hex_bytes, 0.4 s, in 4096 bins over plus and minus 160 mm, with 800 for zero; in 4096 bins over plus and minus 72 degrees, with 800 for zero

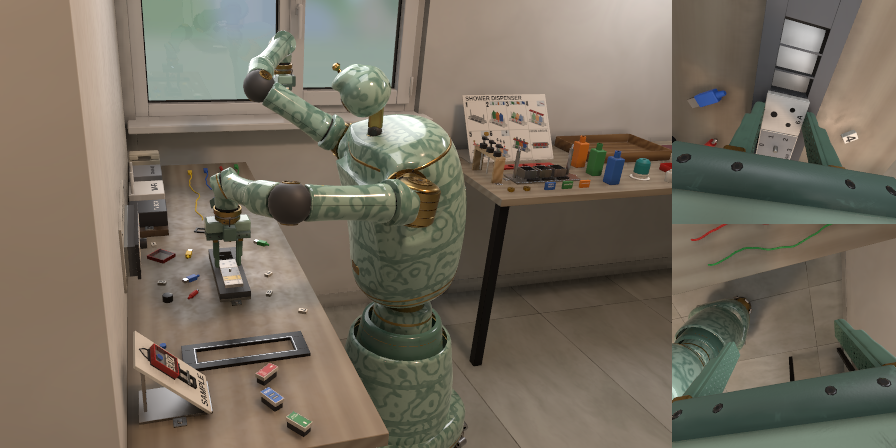R -160 494 2078, 0 100 0, -29 0 96, 110. L -243 749 1441, -1 100 0, 96 1 29, 44. Base. Camera 789, 2 40 92, 100 -5 0

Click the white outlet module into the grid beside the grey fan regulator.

8008008008008008000007FB7F67F480380580276E800800800
